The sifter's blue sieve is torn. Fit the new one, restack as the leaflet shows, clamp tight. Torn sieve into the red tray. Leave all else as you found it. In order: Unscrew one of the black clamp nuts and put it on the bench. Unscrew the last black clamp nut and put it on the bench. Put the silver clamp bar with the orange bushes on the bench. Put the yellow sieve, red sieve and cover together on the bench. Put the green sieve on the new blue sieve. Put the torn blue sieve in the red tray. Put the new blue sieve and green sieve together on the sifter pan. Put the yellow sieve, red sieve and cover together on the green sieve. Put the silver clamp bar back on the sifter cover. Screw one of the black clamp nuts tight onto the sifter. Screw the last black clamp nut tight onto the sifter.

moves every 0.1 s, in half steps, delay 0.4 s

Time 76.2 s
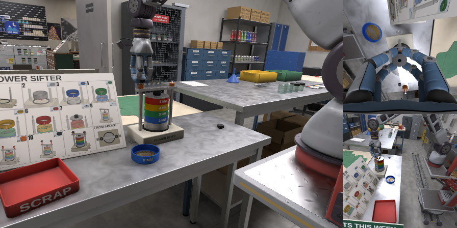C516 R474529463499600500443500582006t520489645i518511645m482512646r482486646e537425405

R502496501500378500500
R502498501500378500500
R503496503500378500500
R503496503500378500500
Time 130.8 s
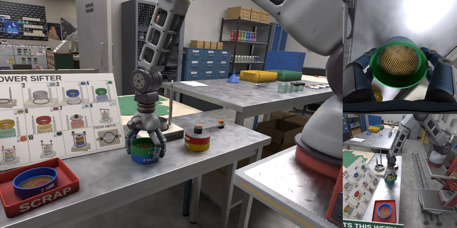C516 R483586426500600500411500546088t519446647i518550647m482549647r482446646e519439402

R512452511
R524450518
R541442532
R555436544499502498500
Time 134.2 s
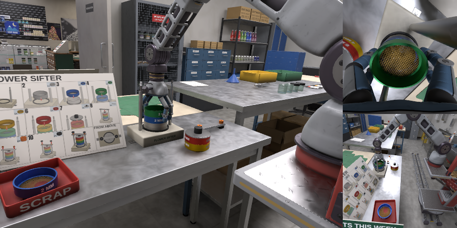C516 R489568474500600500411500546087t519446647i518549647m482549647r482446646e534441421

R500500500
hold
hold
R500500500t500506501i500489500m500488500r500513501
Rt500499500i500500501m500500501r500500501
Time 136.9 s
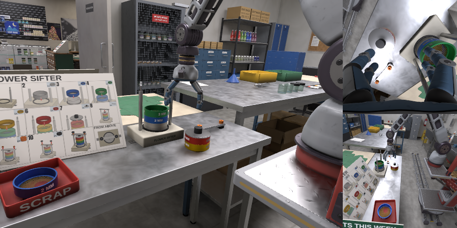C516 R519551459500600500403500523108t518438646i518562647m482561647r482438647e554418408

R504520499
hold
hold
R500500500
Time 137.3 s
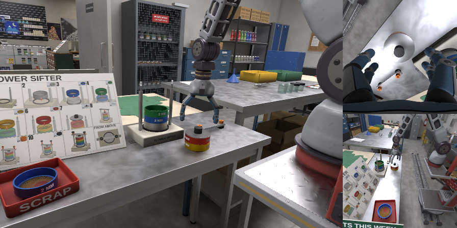C516 R531561453500600500401500512108t518438646i518562647m482561647r482438647e557418411

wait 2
R498514501
R496530501
R496550501
R498564501
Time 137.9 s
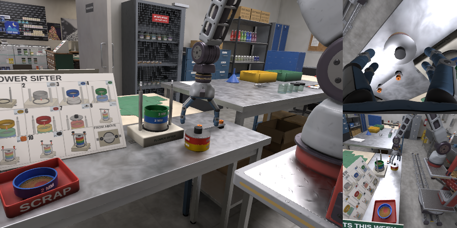C516 R532564453500600500401500511108t518438646i518562647m482561647r482438647e556419412

R500572500
R500568500
R500554500
R500540500
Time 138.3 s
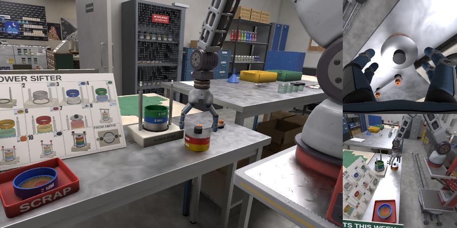C516 R531572453500600500401500511108t518438646i518562647m482561647r482438647e554423416

R500520500
hold
hold
hold
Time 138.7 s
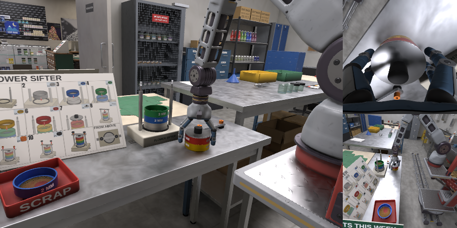C516 R531585453501600500401501511108t518438646i518562647m482561647r482438647e549433424

Rt500502501i500499500m500499500r500502500
Rt500506501i500496500m500496500r500505500
Rt500509500i500493500m500492500r500508500
Rt500510500i500490500m500490500r500510500
Rt500508500i500489500m500489500r500511500
R500500500t500498501i500497501m500497501r500504501
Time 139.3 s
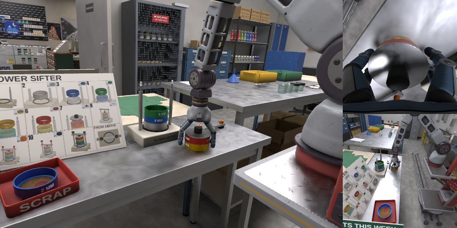C516 R531586453500600500401500511108t518438646i518561647m482561647r482438647e548435425

Rt500503501i500489501m500489501r500512501
Rt500510500i500480500m500480500r500521500
Rt500512500i500479500m500479500r500523500
hold
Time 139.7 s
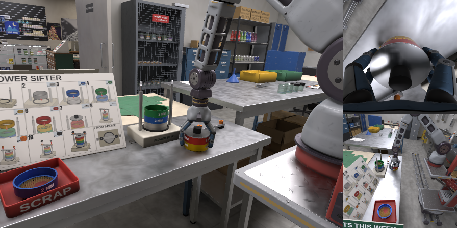C516 R531586453500600500401500511090t518448647i518553647m482553647r482447646e548435425

R502488499
R500476500
R498464501
R495454497
R486446494498504501500
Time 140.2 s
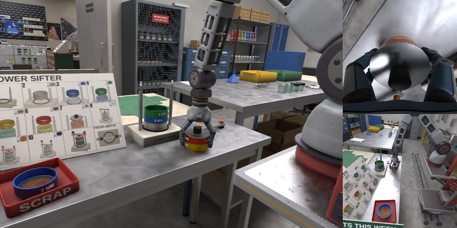C516 R531586453500600500401500511088t518448647i518551647m482551647r482448647e548435425

R474442491498510501500
R458430485500516500500
R442418481500520500500
R433412484500522500500
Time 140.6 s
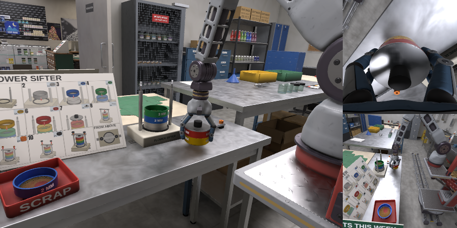C516 R531578453500600500401500512087t518448647i518551648m482550648r482447647e550430421

R428416496500524500500
R425424516500524500500
R423438537500522500500
R426454555500520500500
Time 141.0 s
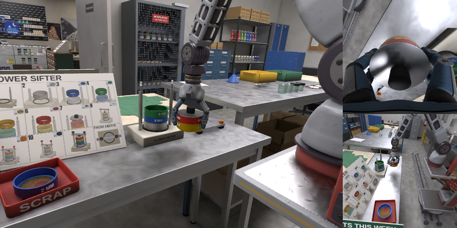C516 R521563450500600500403500524087t518448647i518551648m482550648r482447647e551421411

R430470566501516502500
R437486570501510502500
R445496570
R457510560500502500500
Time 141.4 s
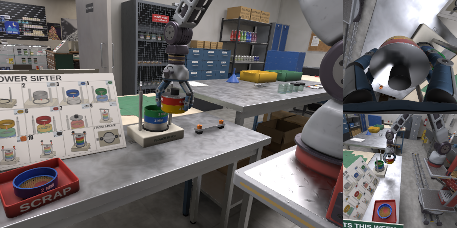C516 R505548455501600500408500540087t518448647i518551648m482550648r482447647e549417404

R467522545
R482528524
R493524510
R499512502
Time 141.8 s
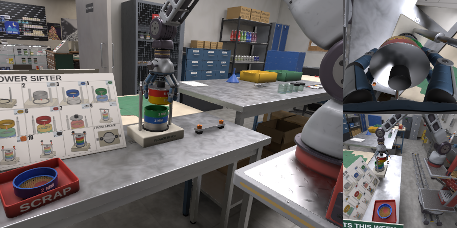C516 R492546469500600500411500546087t518448647i518551648m482550648r482447647e543425411

R501506502
R500500500
hold
hold
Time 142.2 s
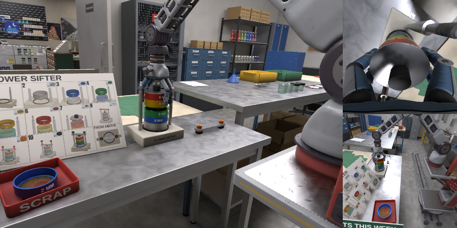C516 R489551474500600500411500546087t518448647i518551648m482550648r482447647e539432416

hold
hold
R502502499
R502508499
R502510499
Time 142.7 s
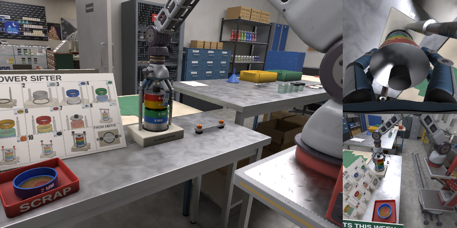C516 R489552474500600500411500546087t518448647i518551648m482550648r482447647e538433416

R502508499
R500508500
R500510500
R500510500
R500498500
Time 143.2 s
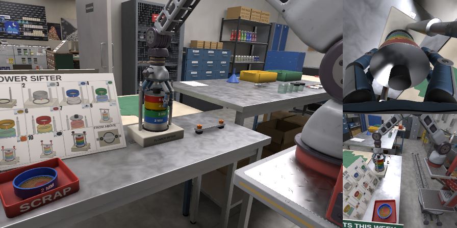C516 R489553474500600500411500546087t518448647i518551648m482550648r482447647e538434417

hold
hold
hold
hold
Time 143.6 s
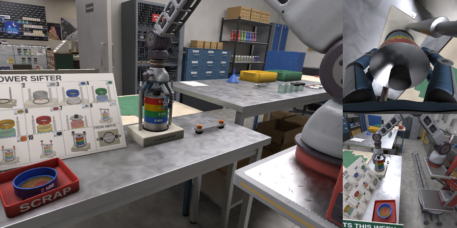C516 R489555474500600500411500546087t518448647i518551648m482550648r482447647e538434417

hold
Rt500509501i500482500m500482500r500521500
R500500500t500505500i500491500m500491500r500510500
Rt500500499i500500501m500500501r500500501
Rt500499500i500501500m500501500r500499500
hold
Rt500499501i500501500m500501500r500499500
Rt500499500i500501500m500501500
Rt500494500i500506500m500506500r500495500
R502498499t500492499i500509499m500509499r500492499
R502486499t500494499m500507499r500494499
R500470500i500504499m500504499
R500446500
R500428500m500501500
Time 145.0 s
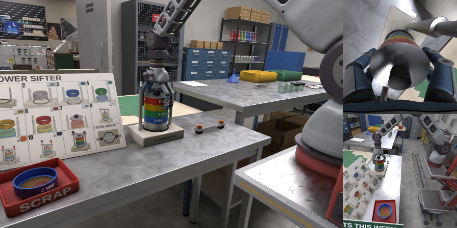C516 R489555474500600500411500546098t519442648i518556648m482556648r482443647e538434417

R500416500
R502418501
R510436507500502500500
R524458518500506500500
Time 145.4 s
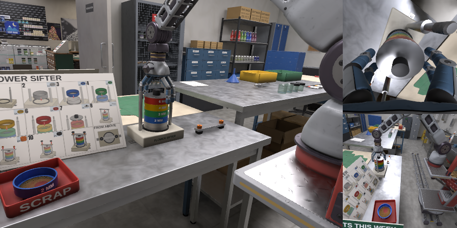C516 R489547474500600500411500546108t519438647i518562647m482561647r482438646e539431415

R544490535498510501500
R563514550498514501500
R578534561500518500500
R589542562502520499500
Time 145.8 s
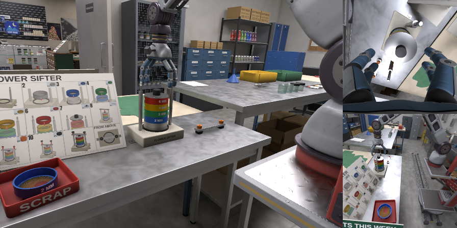C516 R491532475500600501412500547108t519438647i518562647m482562647r482438646e544425411

R595554554500522500500
R596564543500522500500
R596568528500522500500
R595574518501522498500
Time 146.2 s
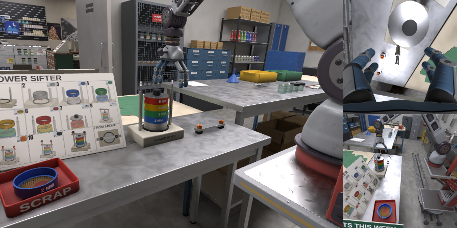C516 R505535486500600500418500557108t519438647i518562647m482562647r482438646e550425416

R593576512501522498500
R590580507500522500500
R580578504500518500500
R565570502502514499500
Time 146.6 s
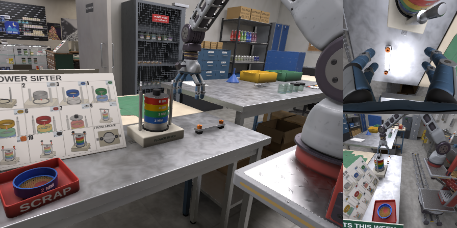C516 R525549494499600500428500570108t519438647i518562647m482562647r482438646e557429424

R540554501502508499500
R519536501500504500500
R504518501
R502506499
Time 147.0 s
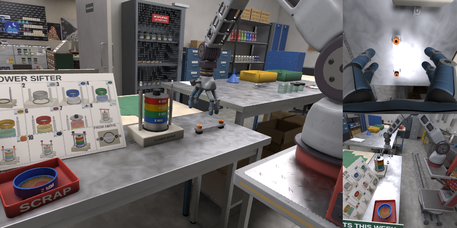C516 R542563495500600500438500579108t519438647i518562647m482562647r482438646e564434432

hold
hold
hold
R509510508t500504500i500497500m500497500r500504500
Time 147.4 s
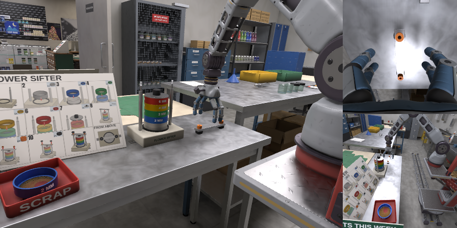C516 R547572495500600500441500581108t519438647i518562647m482562647r482438646e566438436

R517522514t500508500i500493500m500494500r500508500
R519536515500502500500t500510500i500490500m500491500r500511500
R514540511t500509500i500489500m500489500r500511500
R508544506t500507500i500489500m500489500r500511500
R505540503t500505500i500489500m500489500r500511500
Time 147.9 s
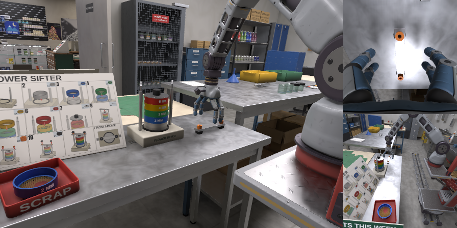C516 R549573496500600500441500581105t519440647i518560647m482560647r482440646e566438436

R502530501t500505500i500489500m500489500r500512500
R500518500t500506500i500488500m500488500r500512500
R500510500t500507500i500488500m500488500r500512500
Rt500508500i500490500m500489500r500505500
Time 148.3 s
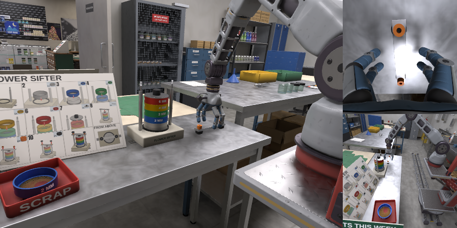C516 R551582498500600500442500581081t518451647i518548647m482548647r482453646e567444441

Rt500509500i500495500m500495500r500505500
Rt500510500i500496500m500496500r500504500
Rt500501500m500497499r500502500
Rt500509498i500483496m500482496r500516497
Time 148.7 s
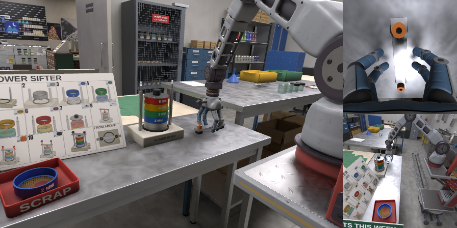C516 R551586498500600500442500581060t518458647i518534647m482535647r482467646e567447443

Rt500502500i500498500m500498500r500501500
Rt500505500i500498500m500498500r500502500
Rt500505501i500500501m500503501r500501501
Rt500509501i500496501m500501501
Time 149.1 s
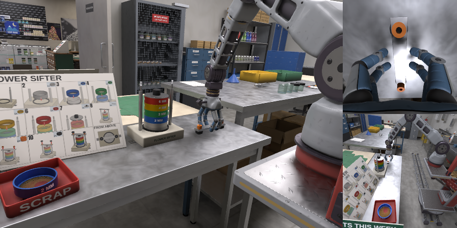C516 R551586498500600500442500581047t518466647i518529647m482529646r482470646e567447443

Rt500504500
Rt500505500i500497500r500504500
Rt500509497i500487496m500486496r500512497
Rt500520492i500473487m500471488r500527488
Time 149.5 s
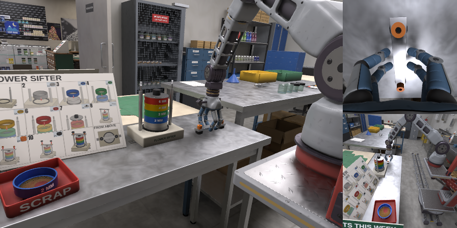C516 R551586498500600500442500581034t518474646i518523646m482524646r482476646e567447443

Rt500527486i500461477m500461479r500537479
Rt500523489i500466482m500469485r500531484
Rt500520491i500470485m500472487r500528486
Ri500471486m500473488r500528487
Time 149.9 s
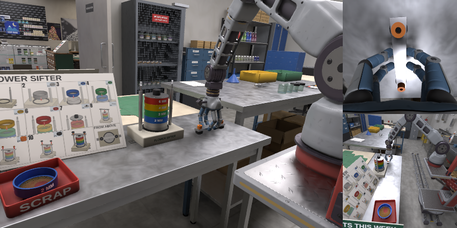C516 R551586498500600500442500581025t518479646i518520647m482523646r482480646e567447443

R500492500r500527487
R500482500t500519492m500474488r500527488
R499468498
R498456499
R494448495
R489444491
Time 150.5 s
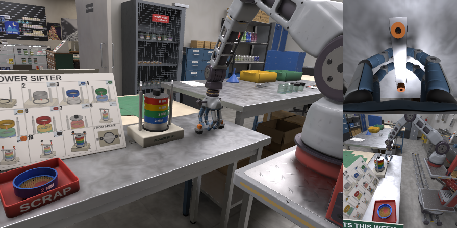C516 R551585498500600500442500581022t518481645i518519646m482519645r482482645e567447443

R480438483i500472487m500475489r500526488
R470430477
R462424471
R459420468
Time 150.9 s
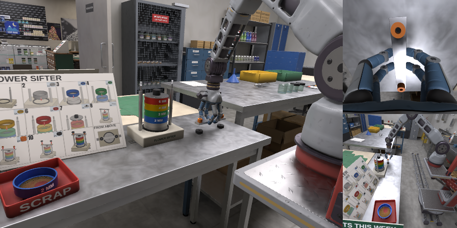C516 R551577498500600500442500581022t518481646i518519646m482519645r482481645e567441439

R459418466
R459420466
R457422467t500518492
R455422467
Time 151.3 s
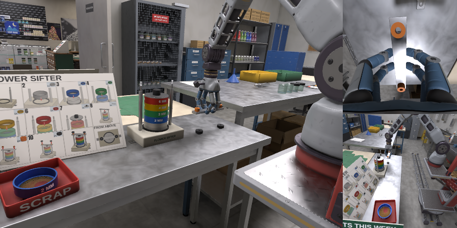C516 R545562493500600500442500581022t518481646i518519646m482519645r482481645e566431431

R453422468500502500500
R447426468
R441432469
R435438471
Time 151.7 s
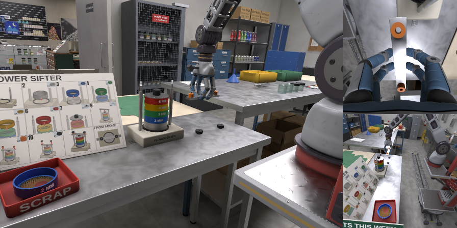C516 R536545486500600500442500581022t518481646i518519646m482519645r482481645e564421419

R428446473
R418458476
R413474480
R408488485
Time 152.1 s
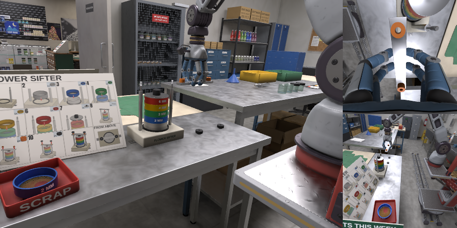C516 R525530480500600501443499582022t518481645i518519646m482519645r482481645e562415409

R409496489
R416500491
R433510492500502500500
R453522495
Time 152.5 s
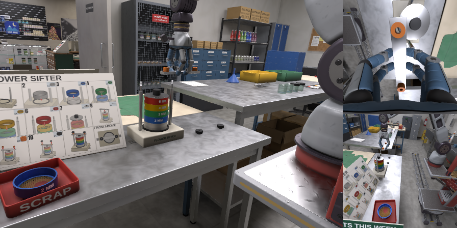C516 R508521474500600501443500582022t518481645i518519646m482519645r482481645e556415405

R474526497
R489526499
R496518499
hold
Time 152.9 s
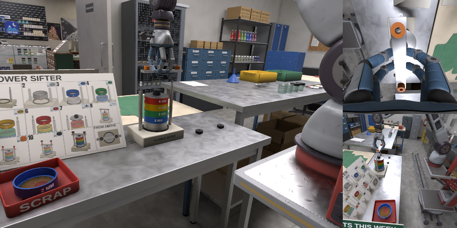C516 R490521472500600500443500582022t518481645i518519646m482519645r482481645e547420407

hold
hold
R500500500500502500500
hold
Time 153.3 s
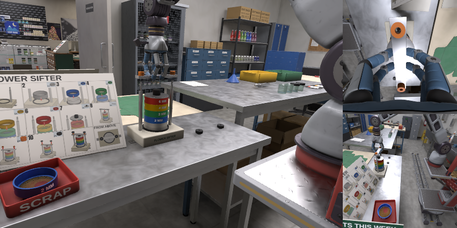C516 R487526472500600500443500582022t518481645i518519646m482519645r482481645e544423408

R500500500500502500500
hold
hold
hold
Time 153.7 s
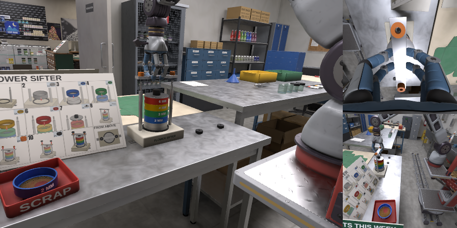C516 R487526472500600500444500583022t518481645i518519646m482519645r482481645e544423408

R502502499
R502506499
R500506500
R500506500
R500506500
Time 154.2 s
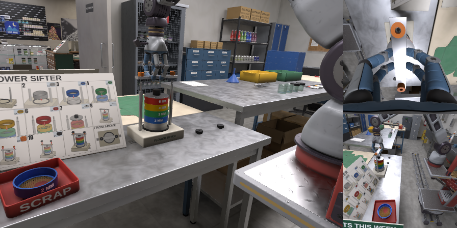C516 R487527472500600500445500583022t518481645i518519646m482519645r482481645e544423408

R500506500
R500506500
R500506500
R500506500
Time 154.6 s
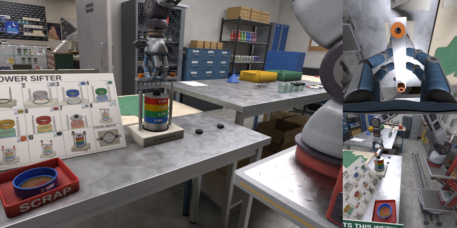C516 R487528472500600500445500583022t518481645i518519646m482519645r482481645e543423408

R500506500
R500506500
R500506500
R500506500
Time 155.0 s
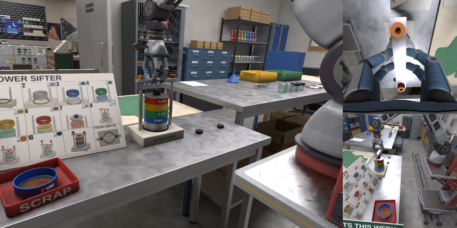C516 R487530472500600500445500583022t518481645i518519646m482519645r482481645e543424409

R500506500
R500506500
R500506500
R500506500
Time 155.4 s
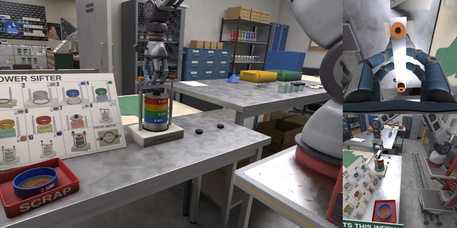C516 R487531472500600500445500583022t518481645i518519646m482519645r482481645e543424409

R500506500
R500506500
R500508500
R500508500
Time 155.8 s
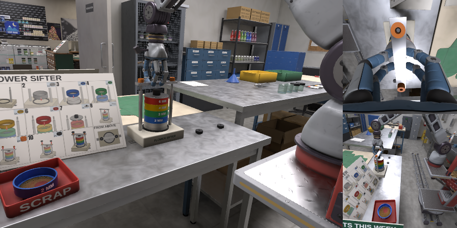C516 R487533472500600500445500583022t518481645i518519646m482519645r482481645e542425410

R500508500
R500508500
R500508500
R500508500
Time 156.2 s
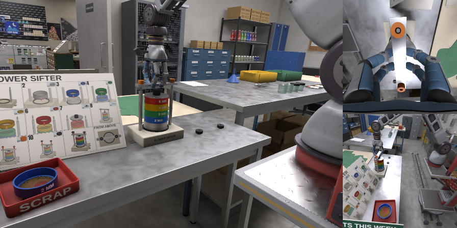C516 R487534472500600500445500583022t518481645i518519646m482519645r482481645e542425410

R500508500
R500508500
R500508500
R500510500
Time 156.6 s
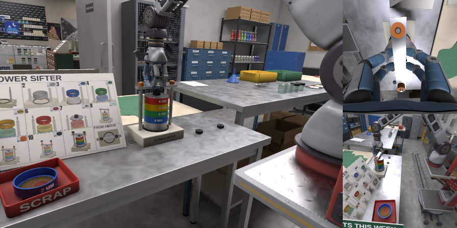C516 R487536472500600500445500583022t518481645i518519646m482519645r482481645e541426411

R500498500t500519492r500527487
hold
hold
hold
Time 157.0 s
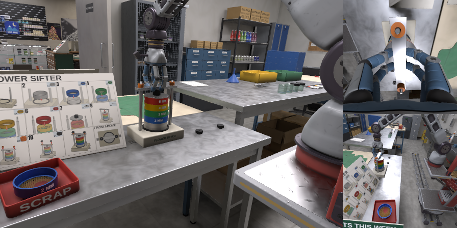C516 R487537472500600501445499583022t518481646i518518646m482519645r482481645e541427411

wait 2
R499502498
R499504498
R502508499
R502508499
R500508500
